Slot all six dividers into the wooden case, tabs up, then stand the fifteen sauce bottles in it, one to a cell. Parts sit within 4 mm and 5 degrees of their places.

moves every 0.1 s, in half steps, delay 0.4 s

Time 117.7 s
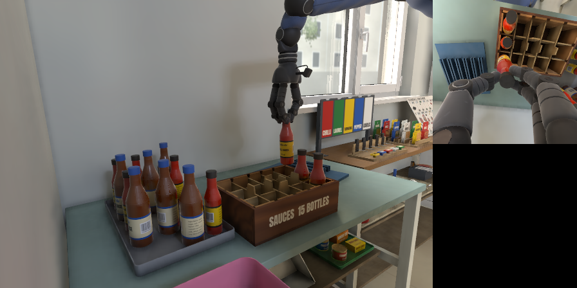C512 R559528469500600497419498442013t500482675i515517677m485518677e665419490

R500536498e496520512
R500544496e495526516
R500552498e493530518
R500560498e493534520
R500562498e489536520
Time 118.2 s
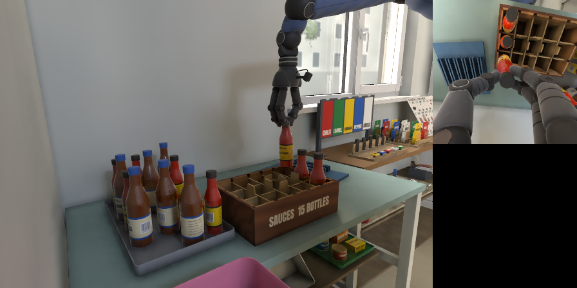C512 R559534470499600499419498442013t500482675i515517677m485518677e664421491

R500558496e489534518
R500546496e493528514
R500532496e496524512
R500516496e498514508
R500508496
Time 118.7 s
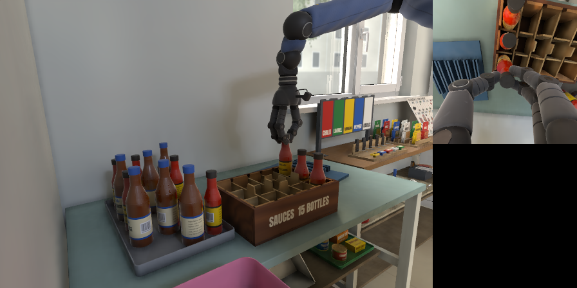C512 R559549470499600499419498442013t500482675i515517677m485518677e660429495

R500502498
hold
R502500498t500511496i500491496m500490496
Rt500501500i500500501m500500501
R500500496t500498500i500502500m500502500
